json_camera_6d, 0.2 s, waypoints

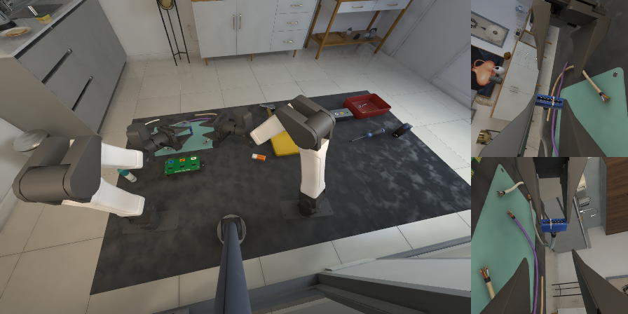R -142 -118 691, -91 -21 35, -12 -69 -71, 52. L -198 -108 672, 61 -52 60, 9 79 60, 31. Camera 633, 0 -55 -83
{"right": {"position": [-0.142, -0.118, 0.691], "rotation": [-0.394, 0.692, -0.605, -0.116, -0.690, -0.715], "gripper": 0.052}, "left": {"position": [-0.198, -0.108, 0.672], "rotation": [0.792, 0.312, -0.525, 0.085, 0.794, 0.601], "gripper": 0.031}}

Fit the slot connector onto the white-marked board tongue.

{"right": {"position": [-0.165, -0.118, 0.691], "rotation": [-0.410, 0.560, -0.720, -0.086, -0.810, -0.581], "gripper": 0.052}, "left": {"position": [-0.198, -0.108, 0.671], "rotation": [0.788, 0.315, -0.529, 0.088, 0.793, 0.603], "gripper": 0.021}}
